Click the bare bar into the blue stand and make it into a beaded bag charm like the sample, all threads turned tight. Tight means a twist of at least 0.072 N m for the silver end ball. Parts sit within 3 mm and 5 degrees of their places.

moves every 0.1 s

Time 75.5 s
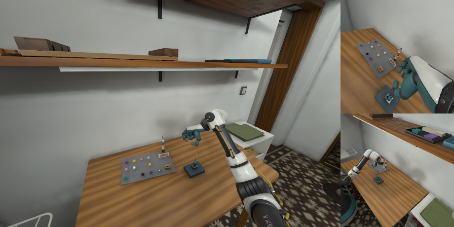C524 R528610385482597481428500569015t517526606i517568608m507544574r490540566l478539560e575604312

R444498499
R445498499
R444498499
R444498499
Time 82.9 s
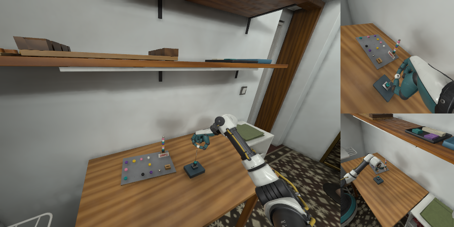C524 R543616384482597481428500569006t517531606i518560608m507544568r490541560l479540554e589600306

R499501498
hold
hold
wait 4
R499497498
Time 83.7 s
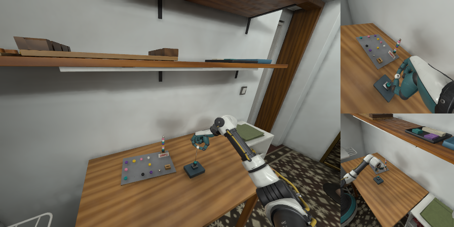C524 R543617384482597481427500569006t517531606i518560608m507544568r490541560l479540554e589600305

hold
hold
hold
R500499499
R500501499
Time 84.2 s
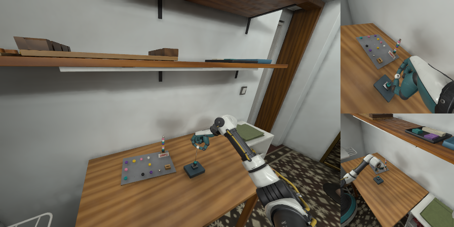C524 R543617384482597481427500569006t517531606i518560608m507544568r490541560l479540554e589600305

R500502498
R500503498
R500503498
R500504498
